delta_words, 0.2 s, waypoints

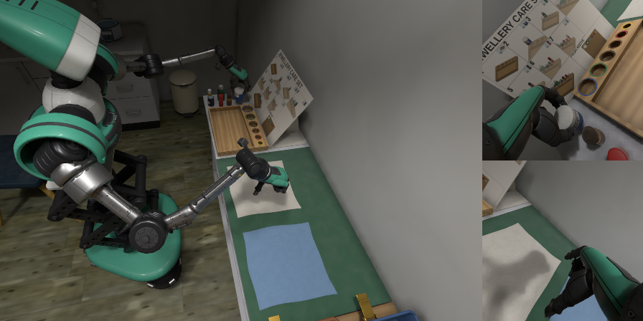R 142 730 499, 1 100 -1, 95 0 33, 72, tips 15 -12 123, 15 105 124, 6 44 75, -10 40 66, -22 39 60. L 28 783 1153, 1 100 0, -98 1 21, 42, tips 15 -17 124, 24 -74 125, 6 -74 125, -9 -40 60, -21 -40 55. Base. Camera 863, 4 76 65, 100 -5 0

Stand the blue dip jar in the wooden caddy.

R up 1 near 1 close 1t500500500i500500501m500500500r500500500l500500500 L right 31 up 26 near 66 ccw 8 close 14t502479496i499510498m500511497r499499496l500500498 B500500500
